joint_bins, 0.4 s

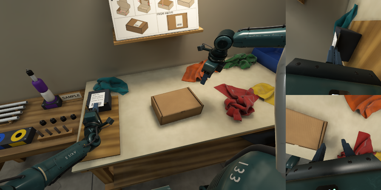R joints 120 30 -123 84 113 -71 9, 552 -178 164, 14 1 -99, 57 -82 7, 52. L joints 85 72 -121 101 -51 -42 52, 584 394 91, 100 -4 -6, -6 0 -100, 0. Torso joints 324. Base. Camera 83 212 600, 71 -9 -70, -20 -98 -7

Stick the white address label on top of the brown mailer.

128 127 128 127 128 128 128 120 131 132 129 132 131 131 124 0 128 128 128 128
